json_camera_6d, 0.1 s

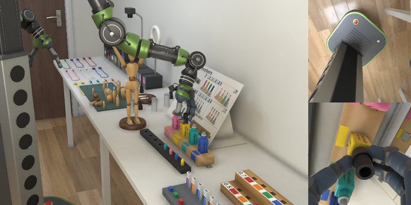R 127 65 1526, 5 92 39, 68 -32 66, 16, tips 0 -16 145, 12 18 146, -12 16 146. L -536 -183 1826, -1 94 34, 100 1 1, 126, tips 0 75 145, 12 -74 147, -12 -74 147. Base. Camera 697, 1 -94 -34
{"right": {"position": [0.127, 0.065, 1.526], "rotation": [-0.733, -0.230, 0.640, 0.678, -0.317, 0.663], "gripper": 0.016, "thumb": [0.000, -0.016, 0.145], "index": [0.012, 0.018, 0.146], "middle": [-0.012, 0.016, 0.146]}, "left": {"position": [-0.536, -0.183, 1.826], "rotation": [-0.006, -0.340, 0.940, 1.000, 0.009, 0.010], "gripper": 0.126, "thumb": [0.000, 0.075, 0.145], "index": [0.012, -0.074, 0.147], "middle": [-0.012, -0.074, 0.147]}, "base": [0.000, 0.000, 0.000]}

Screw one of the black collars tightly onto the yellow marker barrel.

{"right": {"position": [0.126, 0.065, 1.526], "rotation": [-0.185, -0.334, 0.924, 0.981, -0.121, 0.153], "gripper": 0.000, "thumb": [0.000, -0.004, 0.140], "index": [0.012, 0.006, 0.142], "middle": [-0.012, 0.007, 0.143]}, "left": {"position": [-0.536, -0.183, 1.826], "rotation": [-0.006, -0.339, 0.941, 1.000, 0.009, 0.010], "gripper": 0.126, "thumb": [0.000, 0.075, 0.145], "index": [0.012, -0.074, 0.147], "middle": [-0.012, -0.074, 0.147]}, "base": [0.000, 0.000, 0.000]}
